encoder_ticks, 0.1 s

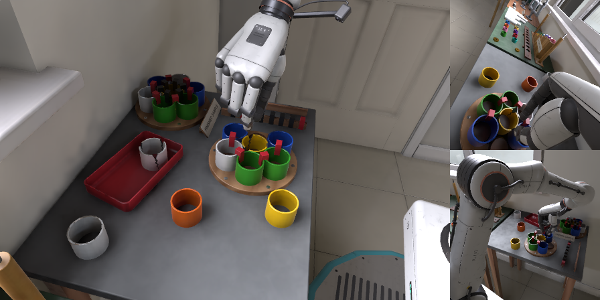R joints 20 15 97 11 93 -139, 559 -44 105, 2 1 -100, 19 98 1, 4, tips 21 48 176, 22 85 178, 9 62 106, -14 57 94, -30 56 84. Torso joints 309. Base. Camera 432 476 493, 25 -70 -67, -93 -37 5
2280,2213,3156,2170,3103,468,4,21,48,176,22,85,178,9,62,106,-14,57,94,-30,56,84,309,0,0,2048

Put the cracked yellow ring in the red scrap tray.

2285,2238,3141,2105,3176,364,3,21,49,176,22,85,178,9,62,106,-14,57,94,-30,55,83,309,0,0,2048
